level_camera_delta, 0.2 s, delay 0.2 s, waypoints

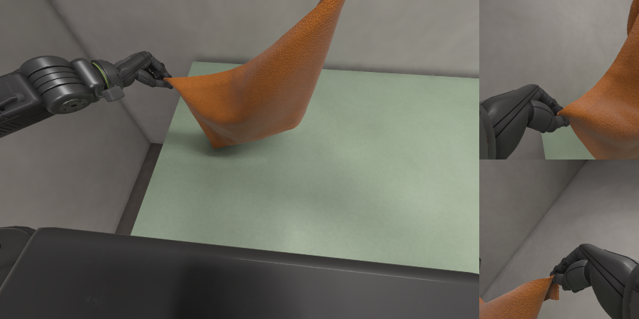R 156 90 348, -59 64 49, -37 -76 54, 0, tips 14 38 104, 19 43 106, 4 42 105, -11 38 102, -23 40 92. L -170 302 386, 51 81 29, -23 46 -86, 0, tips 15 -33 105, 18 -43 106, 4 -42 106, -11 -38 102, -23 -40 92. Base. Head 6 60. Camera 1364, 0 87 50, 100 0 0

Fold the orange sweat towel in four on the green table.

R519515509499515502501t505535476i496476487m501490494r500500500l500501500 L498482509507491504500t504459474i497524487m501514492r500500500l500499500 B500500500
